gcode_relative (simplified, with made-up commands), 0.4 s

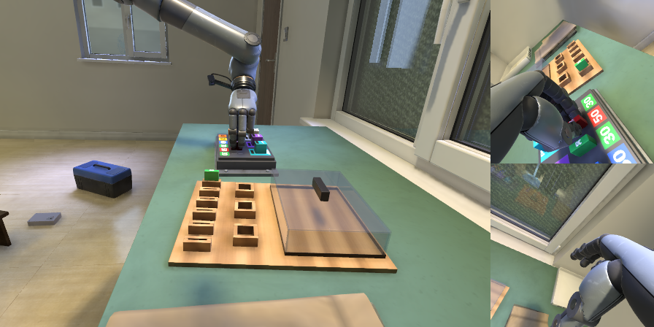R 505 22 1368, 0 0 -100, 100 0 0, 96, tips 17 -13 122, 29 106 124, 6 107 125, -18 107 121. L 371 445 846, 3 -12 -99, -20 97 -12, 2, tips 16 -39 122, 24 -58 124, 6 -57 124, -14 -43 56. Camera 476 -239 1054, -11 93 -36, 99 13 5

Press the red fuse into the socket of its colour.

T1 G91 G1 X-0.1 Y0.3 Z0.0
T2 G91 G1 X-0.7 Y1.3 Z-0.6 A0.0 B0.0 C0.0 S5.2
T2 M100 (thumb) -9.3 47.1 31.4
T2 M100 (index) 2.0 -26.2 13.1
T2 M100 (middle) 0.0 -25.4 15.3
